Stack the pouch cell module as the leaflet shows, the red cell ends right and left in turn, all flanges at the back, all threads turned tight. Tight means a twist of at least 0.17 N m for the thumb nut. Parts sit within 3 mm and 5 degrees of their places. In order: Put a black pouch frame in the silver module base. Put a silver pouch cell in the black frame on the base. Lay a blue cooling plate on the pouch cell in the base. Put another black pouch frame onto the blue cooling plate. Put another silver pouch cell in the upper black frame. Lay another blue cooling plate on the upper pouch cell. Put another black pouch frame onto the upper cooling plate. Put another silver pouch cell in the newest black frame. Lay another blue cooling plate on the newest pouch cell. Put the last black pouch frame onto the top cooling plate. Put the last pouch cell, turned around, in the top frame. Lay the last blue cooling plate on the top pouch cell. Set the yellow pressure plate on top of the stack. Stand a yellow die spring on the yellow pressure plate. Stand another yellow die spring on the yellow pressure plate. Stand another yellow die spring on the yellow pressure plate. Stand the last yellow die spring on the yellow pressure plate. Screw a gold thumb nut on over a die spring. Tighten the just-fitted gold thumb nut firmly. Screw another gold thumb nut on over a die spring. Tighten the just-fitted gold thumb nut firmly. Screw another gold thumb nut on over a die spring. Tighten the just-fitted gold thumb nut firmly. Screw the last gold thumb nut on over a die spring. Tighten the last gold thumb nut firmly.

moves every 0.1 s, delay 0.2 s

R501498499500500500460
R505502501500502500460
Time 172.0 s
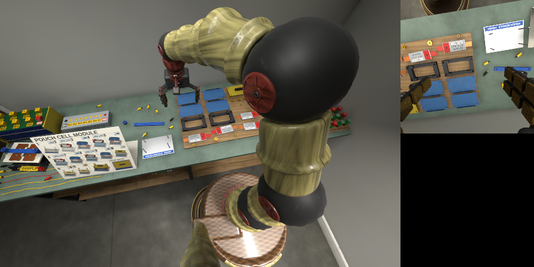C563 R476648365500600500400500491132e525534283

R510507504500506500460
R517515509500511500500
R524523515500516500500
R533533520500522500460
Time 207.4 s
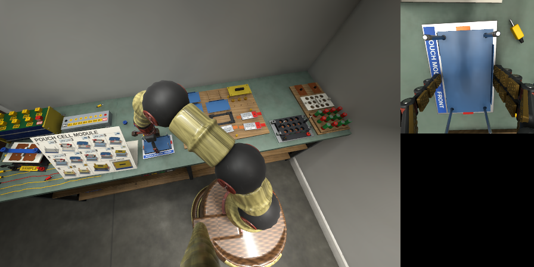C563 R429726346500600500479500598102e480573304

R502449501
R506448502500500500460
R516457507500500500460
R529470513500500499460
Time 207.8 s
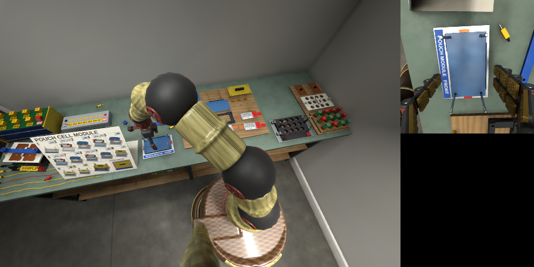C563 R430709346499600500479500598101e488561299

R543485521
R554494527500500499460
R561499529500500500460
R564499530500500500460
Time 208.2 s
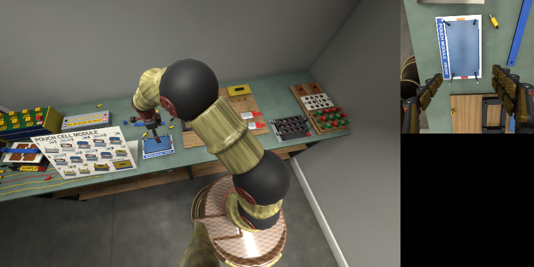C563 R443699353500600500479500598089e498555301

R565503530500500499460
R563509530500501499460
R556521526501501499464
R547531522
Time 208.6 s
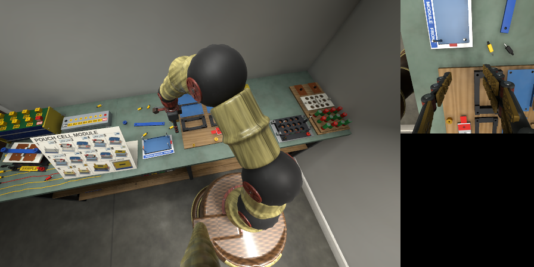C563 R469700366499600499480500598061e510554307

R535537516
R525535512
R515528506
R507519502
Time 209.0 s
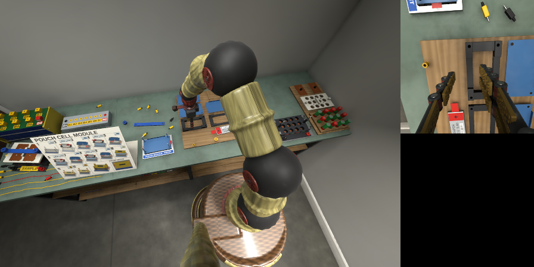C563 R486713374499600500480500598040e514562317

R502509499
hold
R501499499500500500500
hold
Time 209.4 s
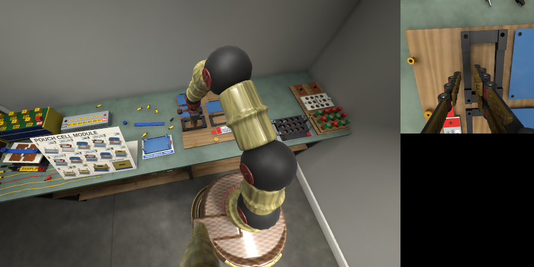C563 R489720375500600500480500598025e514565320

hold
R500505499
R500511499
R501514499
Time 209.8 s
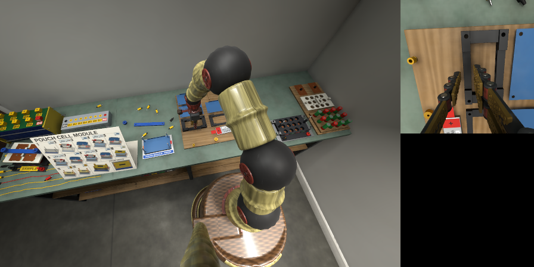C563 R489721375500600500480500598025e513566320

R501512499
R501507499
hold
R501498499
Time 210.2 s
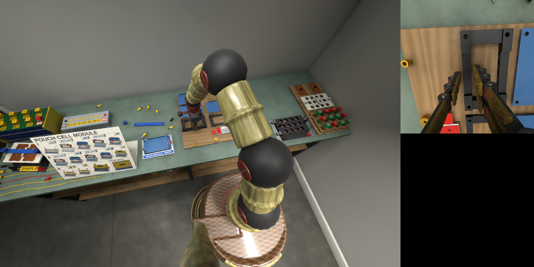C563 R489727375500600500480500598025e512569323

R501499498500500500484
hold
hold
hold
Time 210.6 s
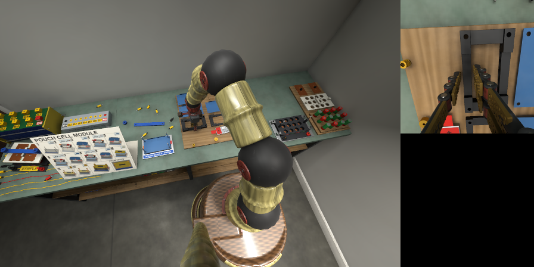C563 R489727375500600500480500598025e512570323

hold
hold
hold
hold
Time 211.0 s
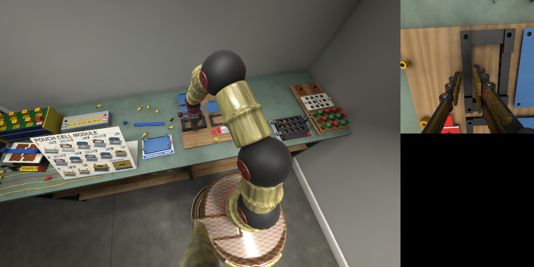C563 R489727375500600500480500598017e512570323

hold
hold
hold
hold
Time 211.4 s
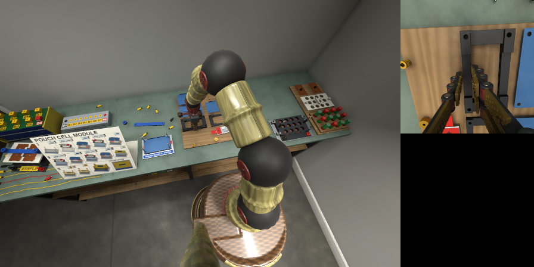C563 R489727375500600500480500598017e512570323

R501490499
R501481499
R501468500
R500459499
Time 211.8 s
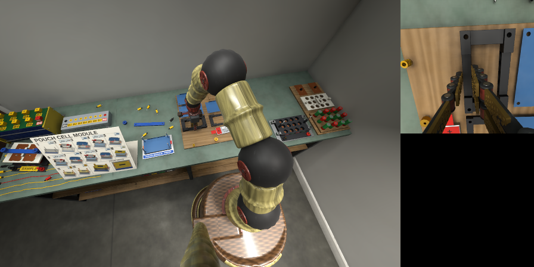C563 R489724375500600500480500598016e513567321

R496452496
R489452491
R476461482
R464473475
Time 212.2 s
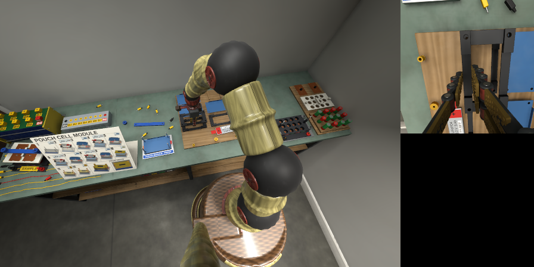C563 R487706374500600500480500598016e515556312

R453487468
R447495463
R445499460500499501500
R445499460
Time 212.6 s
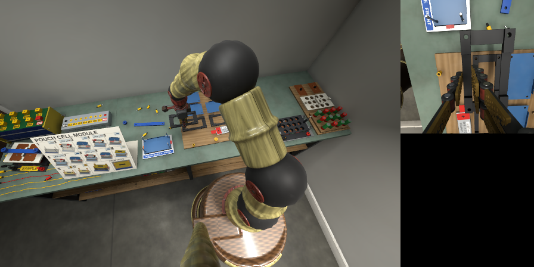C563 R468699362501600500480500598016e508553303

R445498460
R446498462
R451499466
R458501471
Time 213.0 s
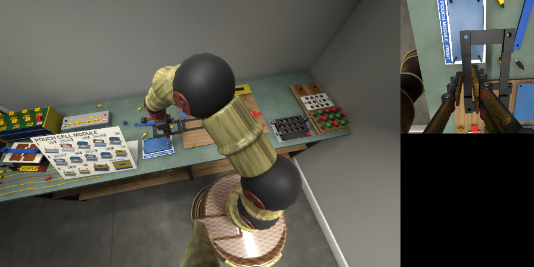C563 R445699346501600501479499598016e497554296

R471507479
R482514486
R492517493
R498515498
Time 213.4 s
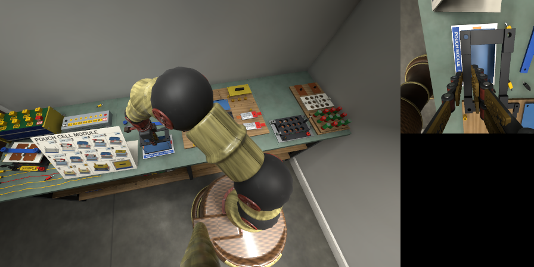C563 R432703337500600500479500598016e490557293

R501507500
hold
hold
hold
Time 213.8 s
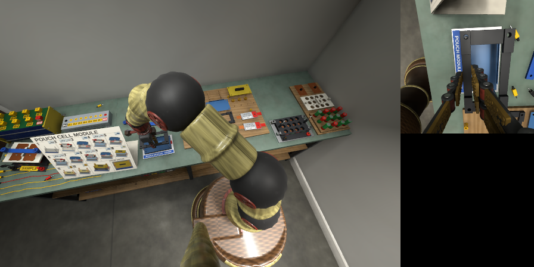C563 R431707336500600500480500598016e488559294

R501499499
R501501499500499500500
R502503499
R502504499
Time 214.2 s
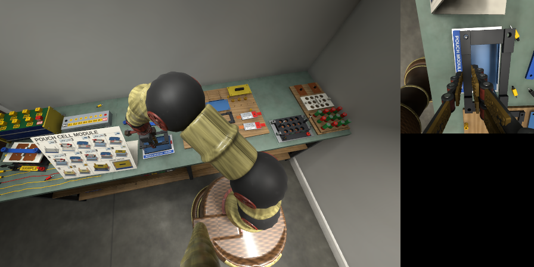C563 R431707336500600500479500598016e488560294

R501503499
R501503499
R501503499
hold
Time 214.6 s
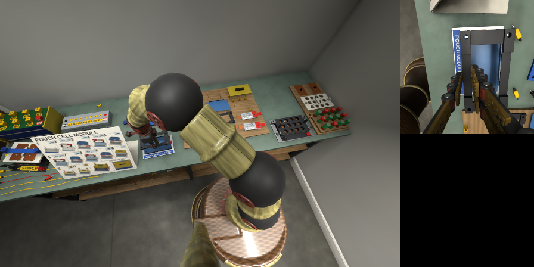C563 R431710336500600500479500598016e487561295

R501499500
hold
hold
R501505499
R501513499
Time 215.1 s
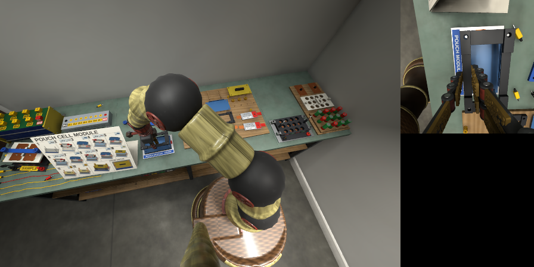C563 R431711336500600500479500598016e486561295

R502521498
R501522499
R501521499
R501518499
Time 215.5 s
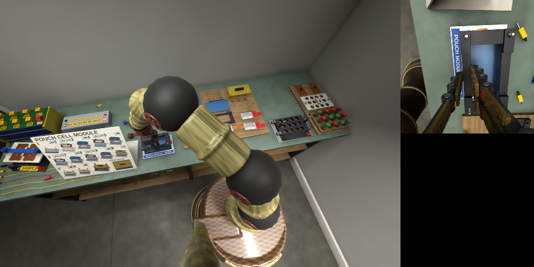C563 R431717336500600500479500598016e483566298

R501513499
R501509499
R501504499
R501501499500500500510
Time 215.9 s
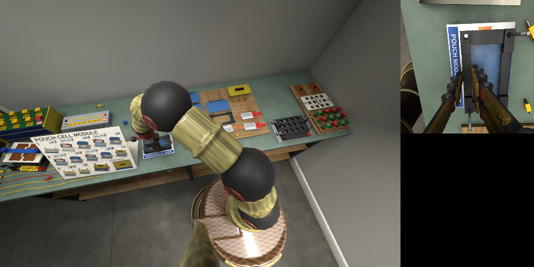C563 R432725336500600500479500598017e481571300

R501499499500500500507
hold
hold
hold
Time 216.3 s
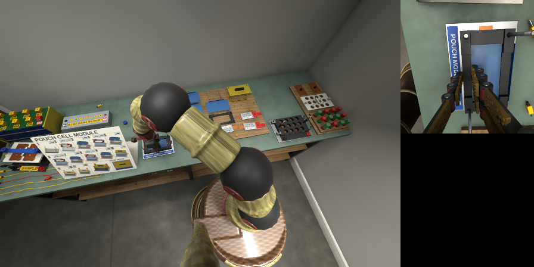C563 R431726336500600500479500598016e480571300

hold
hold
R501499500
hold
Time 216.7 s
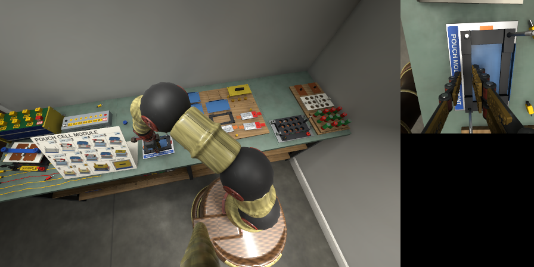C563 R431726336500600500479500598023e480571300

hold
R501491499
R501482499
R501468500
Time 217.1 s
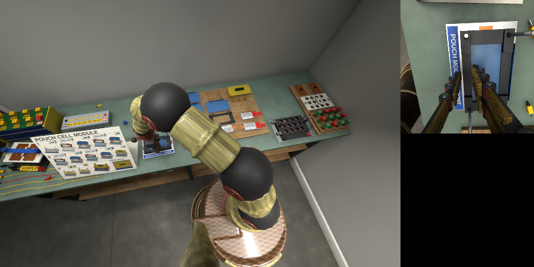C563 R432725336500600500479500598024e481571300

R502458499
R504451500
R508451501500500500540
R519461506
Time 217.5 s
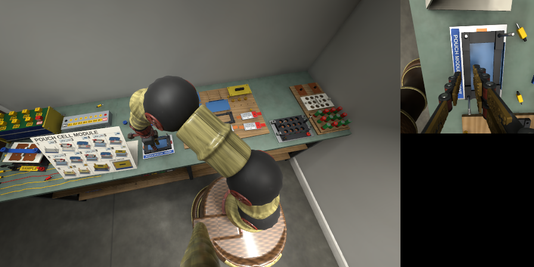C563 R432710336500600500479500598024e487561295

R533475511
R548488516
R558495519
R565499521500499499500
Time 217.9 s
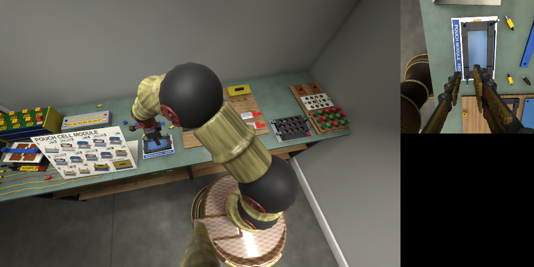C563 R444698341499600500479499598031e498552293

R567499521
R567500522
R567502522
R567506522
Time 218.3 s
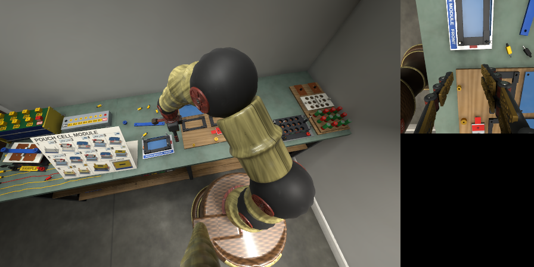C563 R470699350499600500478500598064e511549296

R566509522500499499500
R566514521
R565519521
R565522520
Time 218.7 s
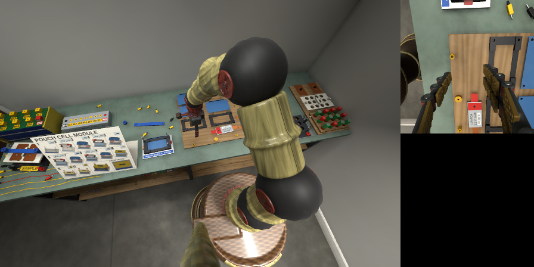C563 R497703359499600499477500597064e522549302

R564522521
R561521520501499499500
R557521518
R547518515
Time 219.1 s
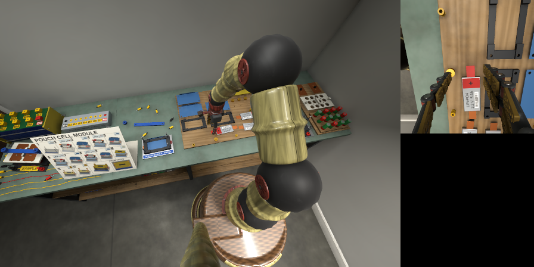C563 R523712367498600499477500597064e533555312

R537515512
R522513507
R510512503
R503507500
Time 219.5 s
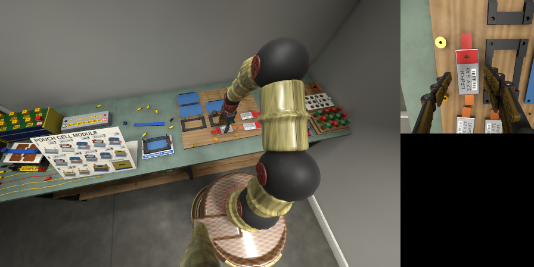C563 R538719372499600499476500597064e541560319

R501502499
hold
hold
R500505499
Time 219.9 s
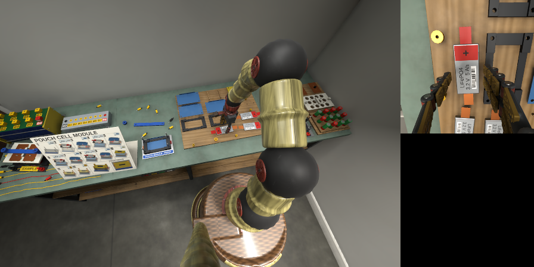C563 R539721372499600500476500597064e541562320

R500512499
R500514499
R501511500
R501506499
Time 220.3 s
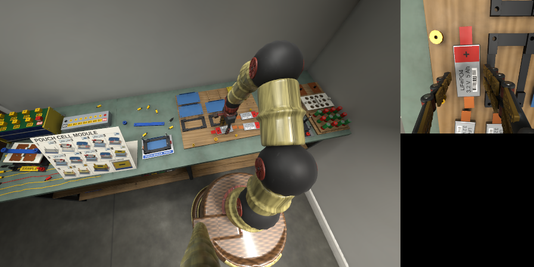C563 R539726372500600500476500597064e541564323

R501502498
hold
hold
R501499499500500500487
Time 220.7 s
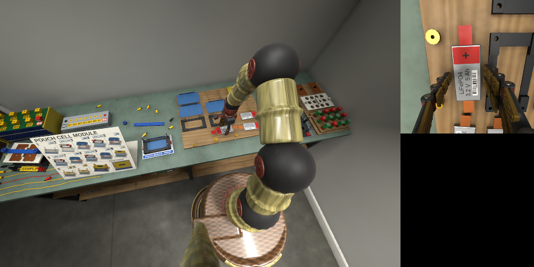C563 R539728372500600500476500597064e541566324

hold
Re498499507
R500498500
hold
